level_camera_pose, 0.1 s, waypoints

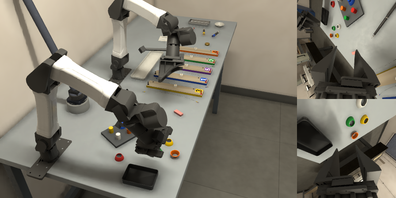R -2 720 717, 51 84 18, 40 -41 82, 51. L 30 653 1058, -12 72 -68, 2 69 73, 54. Camera 809, -2 58 81, 100 3 0
R500680429551584518540459582051 L508663515488572432502569573054

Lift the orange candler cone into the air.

R512687434550584521491480598051 L507660512484568429489571570054
